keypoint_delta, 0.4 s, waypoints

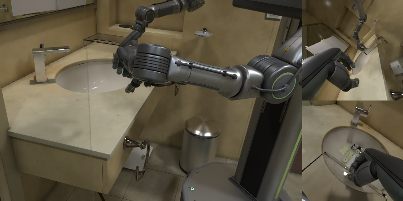R -64 435 1265, 28 93 -22, -96 27 -8, 6, tips 18 45 147, 24 70 149, 5 68 149, -15 64 144, -33 66 130. L -45 307 728, -32 83 46, 4 50 -87, 38, tips 18 -28 148, 25 -84 149, 5 -84 149, -15 -84 145, -33 -87 130. Camera 1294, 3 45 89, 100 -7 0

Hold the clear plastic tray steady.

R469487406504501507515498505t503530486i500483494m501490496r501496499l500501500 L497507502t500500500i500500500m500501500r500500500l500500500
